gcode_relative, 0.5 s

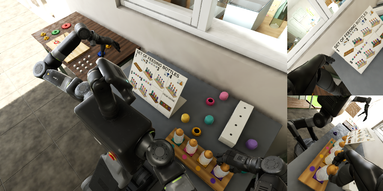R 218 -435 160, 0 0 -100, 0 100 0, 33, tips 15 22 125, 24 71 125, 7 69 125, -10 40 65, -21 39 59. L 329 432 294, 0 -1 -100, -94 34 0, 96, tips 15 12 123, 21 -106 124, 4 -106 125, -13 -107 122, -28 -104 102. Base. Camera -105 -338 974, 38 45 -81, 67 -74 -10

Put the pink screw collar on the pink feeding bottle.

T1 G91 G1 X22.9 Y15.3 Z39.2 A0.0 B0.5 C-0.8 S71.0
T1 M100 (thumb) -0.1 -15.6 0.1
T1 M100 (index) 0.0 15.2 0.1
T1 M100 (middle) 0.0 16.6 0.1
T2 G91 G1 X-0.4 Y-0.1 Z0.1
